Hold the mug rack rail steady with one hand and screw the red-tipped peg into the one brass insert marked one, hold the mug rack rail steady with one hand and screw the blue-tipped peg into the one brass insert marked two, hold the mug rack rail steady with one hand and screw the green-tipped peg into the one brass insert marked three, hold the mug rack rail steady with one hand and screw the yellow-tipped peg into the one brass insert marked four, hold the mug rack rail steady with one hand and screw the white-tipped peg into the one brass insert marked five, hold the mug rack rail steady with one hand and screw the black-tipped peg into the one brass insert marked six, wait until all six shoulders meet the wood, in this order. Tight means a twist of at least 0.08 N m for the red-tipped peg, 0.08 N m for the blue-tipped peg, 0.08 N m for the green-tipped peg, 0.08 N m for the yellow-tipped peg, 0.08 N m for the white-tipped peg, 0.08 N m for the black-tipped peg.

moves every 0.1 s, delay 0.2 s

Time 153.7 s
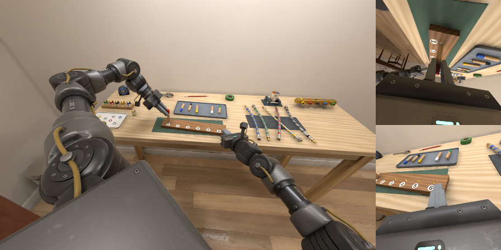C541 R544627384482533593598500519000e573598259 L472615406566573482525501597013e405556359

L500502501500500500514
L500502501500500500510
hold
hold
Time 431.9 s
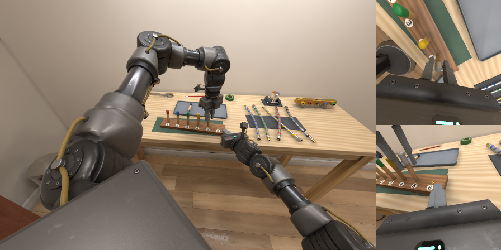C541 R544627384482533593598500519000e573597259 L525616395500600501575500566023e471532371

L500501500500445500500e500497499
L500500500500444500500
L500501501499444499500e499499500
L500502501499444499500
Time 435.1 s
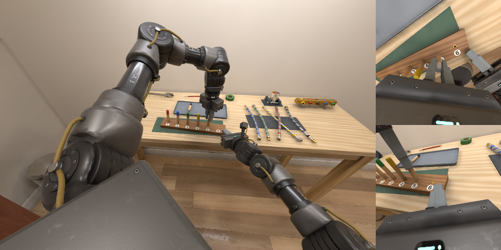C541 R544627384482533593598500519000e573597259 L525617394500600500554500416013e472527370

L501501501500556500500e499503501
L501500501500557500500
L501501501500557500500e499500500
L501501501500556500500
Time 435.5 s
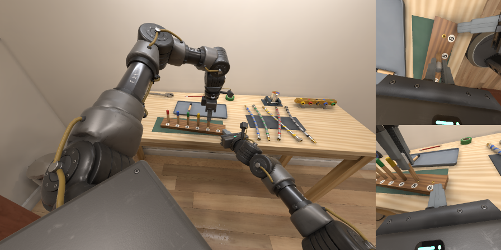C541 R544627384482533593598500519000e573597259 L525617394500600500485500401013e472528370

L501501501500556500500
L501501501500553500500
L501501501500533500500
hold
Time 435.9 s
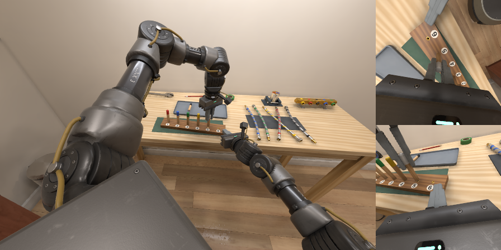C541 R544627384482533593598500519000e573597259 L525617394500600500411500454013e473526369

L500500501500502500500
hold
hold
hold
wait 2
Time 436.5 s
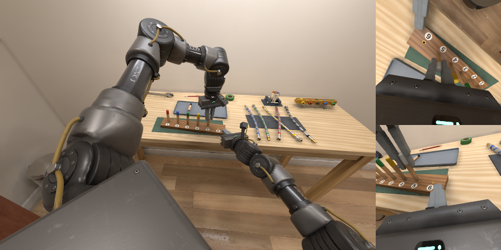C541 R544627384482533593598500519000e573597259 L525617394500600500404500472013e473525369

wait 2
L500500500500499500515
L500500500500495500510
L501500501500476500500
L501500501500456500500
L500501501500446500500
L500501501500444500500
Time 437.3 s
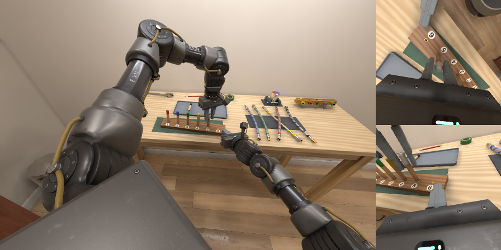C541 R544627384482533593598500519000e573597259 L525616394500600500409500458023e473526369

L500501500500444500500
L500501500500443500500
L500501501500444500500
L501501501500445500500e501501500
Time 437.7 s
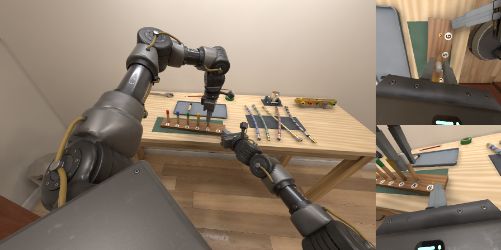C541 R544627384482533593598500519000e573597259 L525616394500600500478500402023e471530371

L501501500500444500500
L501500500500443500500e500500500
L500501501500443500500e500499500
L500501501500444500500
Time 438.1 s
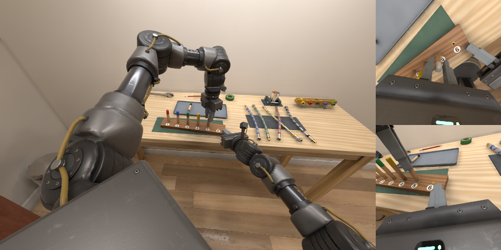C541 R544627384482533593598500519000e573597259 L525616394500600500557500418023e471532371

L501501501500444500500e500498499
L500501501500444500500
L501500500500444500500e500498499
L500501501500444500500e500499500
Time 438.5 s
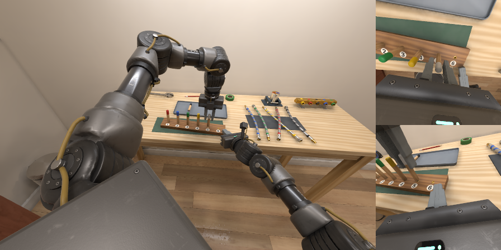C541 R544627384482533593598500519000e573597259 L525617394500600500599500486023e471532371

L500501501500443500500
L500501501500444500500e499500500
L500501501500444500500
L501500500500445500500e500498499
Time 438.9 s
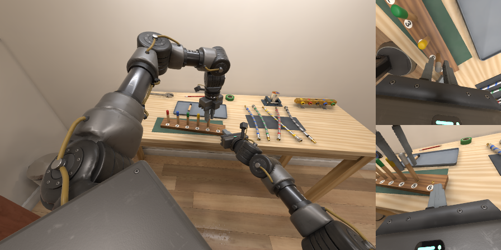C541 R544627384482533593598500519000e573598259 L525617394500600501583500555023e471533372

L501501500500444500500e500497499
L500501501500444500500e500499500
L500501501500444499500e500499500
L500501501500444499500
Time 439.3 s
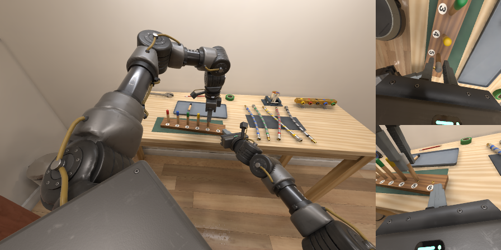C541 R544627384482533593598500519000e573598259 L525616394500600501505499600023e471532371

L501500500499444500500e500501500
L501501501499443500500e501500500
L501501501500444500500
L500501501500448500493e498504501
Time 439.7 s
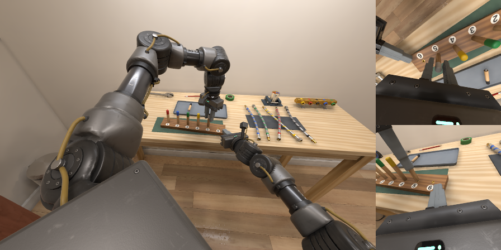C541 R544627384482533593598500519000e573598259 L525616394500600500430500571023e471532371

L499501501500466500500
L500501501500490500500
L501501500500520500493
L501501501500544500500
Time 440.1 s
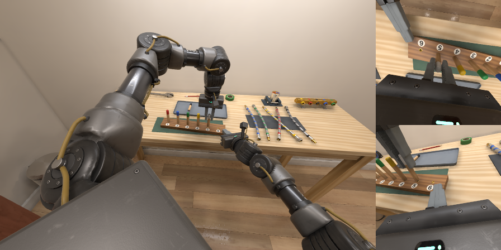C541 R544627384482533593598500519000e573597259 L525616394500600500402500519016e471533372

L500501501500555500495
L500501501500557500500e502490497
L500501501500557501495
L500501501500556501504
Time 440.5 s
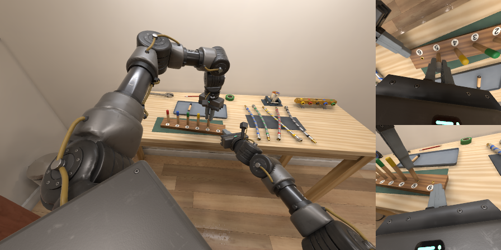C541 R544627384482533593598500519000e573597259 L525617394500600500432500573013e471532371

L500501501500556500500
L500501501500556500500
L500501501500557501500
L500501501501557501500e501499500
